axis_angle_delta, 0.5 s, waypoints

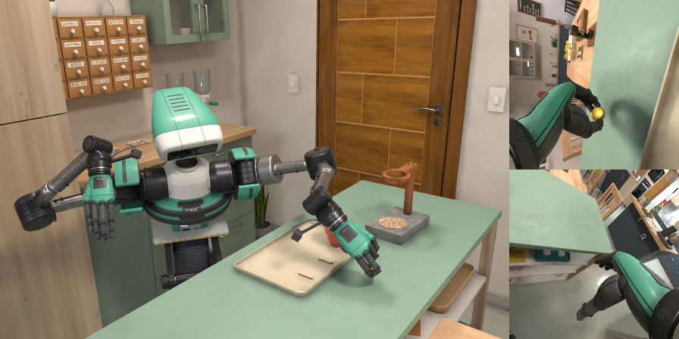R 464 -244 156, 0 0 -100, 100 0 0, 96, tips 15 -12 123, 21 106 124, 4 106 125, -13 107 122, -28 104 102. L 698 403 43, -6 57 -82, -100 -10 0, 21, tips 15 -27 124, 24 -64 125, 6 -63 125, -10 -42 57, -22 -41 51. Base. Camera 1656 -122 674, -92 22 -31, 24 97 -3

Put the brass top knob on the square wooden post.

right position: 0.0 0.0 0.0
left position: -0.4 0.4 1.3; rotation: -1.00 -0.08 0.00 21.2; gripper: 0.7; thumb: 0.2 -1.7 -0.5; index: -0.1 0.9 -0.2; middle: 0.0 0.8 -0.3; ring: 0.0 -0.2 -0.1; little: 0.0 -0.1 -0.1
base: 0.0 0.0 0.0
